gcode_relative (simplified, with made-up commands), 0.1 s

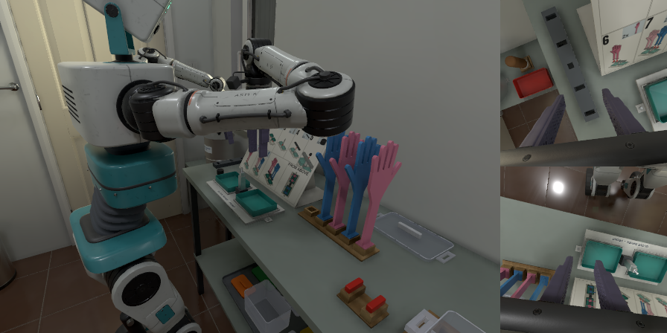R 329 -224 253, 4 1 -100, 9 100 1, 38. L 552 227 136, 17 -8 -98, -38 -92 0, 66. Base. Camera -139 -736 497, 60 70 -39, 76 -65 2

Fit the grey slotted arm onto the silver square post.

T1 G91 G1 X-2.2 Y-4.8 Z2.3 A0.0 B0.8 C0.2 S38.1
T2 G91 G1 X14.4 Y-0.2 Z-19.3 A-0.3 B-0.7 C3.2 S66.0
